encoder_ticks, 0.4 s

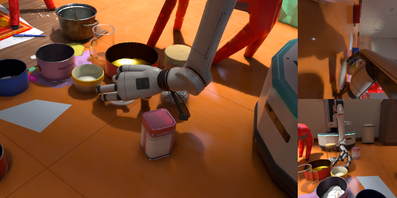R joints 24 87 84 27 -65 -45, 659 -340 19, 22 -76 -61, 97 21 8, 122, tips 18 -6 176, 33 137 178, 9 136 177, -14 57 94, -30 55 84. Torso joints 18. Camera 734 583 713, -14 -78 -61, -99 13 7
2321,3041,3006,2357,1303,1537,122,18,-6,176,33,137,178,9,136,177,-14,57,94,-30,55,84,18

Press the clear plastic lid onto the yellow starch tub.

2325,3045,3004,2350,1300,1545,91,22,10,177,34,127,178,9,127,178,-14,57,90,-29,56,81,18
